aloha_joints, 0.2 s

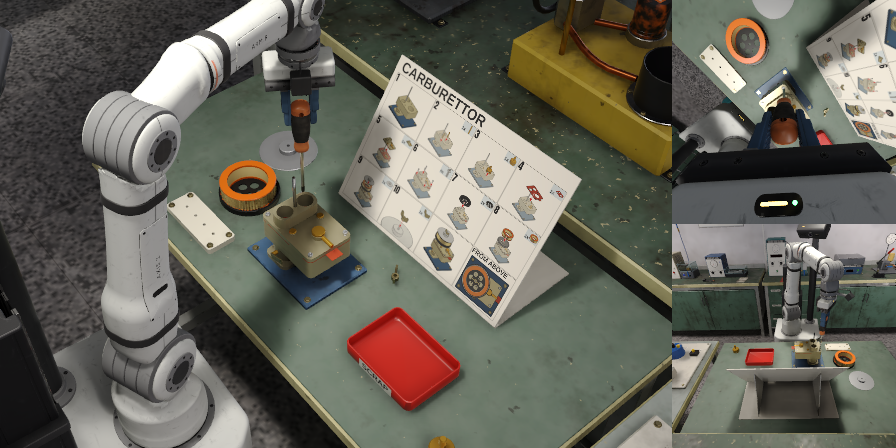R joints -23 3 95 0 83 -39, 456 166 285, -1 0 -100, 88 -48 0, 31. Torso joints 352. Base. Camera -184 -829 1292, 40 55 -73, 81 -58 0
[-0.398, 0.053, 1.650, -0.001, 1.446, -0.677, 0.28, 0.352, 0.000, 0.000, 0.000]

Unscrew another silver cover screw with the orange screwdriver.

[-0.390, 0.052, 1.650, 0.003, 1.445, -0.135, 0.00, 0.352, 0.000, 0.000, 0.000]
